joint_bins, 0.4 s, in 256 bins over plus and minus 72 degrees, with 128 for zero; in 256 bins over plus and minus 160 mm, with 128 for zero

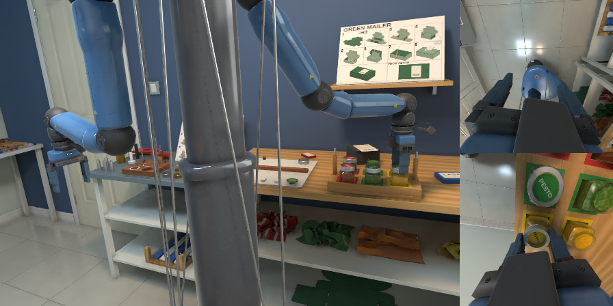R joints 100 25 61 0 -86 -164, -9 -710 901, -1 0 -100, 90 -45 -1, 51. L joints 31 -7 111 0 -104 0, 345 375 946, 0 0 -100, 52 -86 0, 94. Torso joints 830. Base. Camera -803 215 1284, 91 -33 -26, -36 -93 -7

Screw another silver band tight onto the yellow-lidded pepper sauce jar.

128 128 127 128 128 147 112 128 128 128 128 128 128 255 128 128 128 128
